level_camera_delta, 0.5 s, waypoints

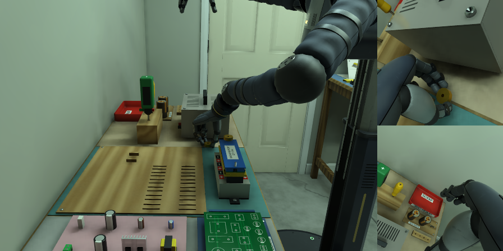R 35 -7 1182, 0 100 0, -100 0 6, 96, tips 15 -12 123, 21 106 124, 4 106 125, -13 107 122, -28 104 102. L 69 418 951, 0 100 0, 73 0 -69, 22, tips 15 -28 125, 24 -65 125, 6 -65 125, -10 -40 66, -22 -39 59. Base. Camera 430, 0 35 94, 100 -1 0

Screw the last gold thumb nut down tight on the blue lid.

R500500500 L500500500500500500483t501491498i500502500m500504499r500500497l501499497 B500500500
